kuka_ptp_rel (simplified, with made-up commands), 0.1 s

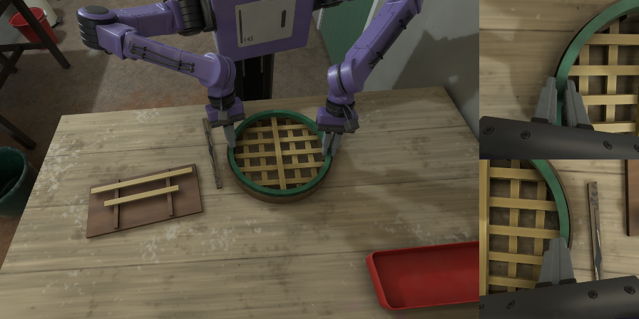R joints 128 57 58 122 66 83 35, 494 -209 75, 34 2 -94, 6 -100 0, 0. L joints 122 22 56 93 88 63 25, 584 55 55, 33 -13 -93, -36 -93 0, 13. Torso joints 563. Camera 941 -254 702, -52 7 -85, 24 97 -6

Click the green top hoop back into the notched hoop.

R: PTP_REL {A1 0.73, A2 -0.08, A3 0.35, A4 -0.25, A5 0.62, A6 0.80, A7 -0.68}
L: PTP_REL {A1 0.16, A2 0.02, A3 0.07, A4 0.03, A5 0.06, A6 0.16, A7 -0.08}
L: GRIP(0.4)
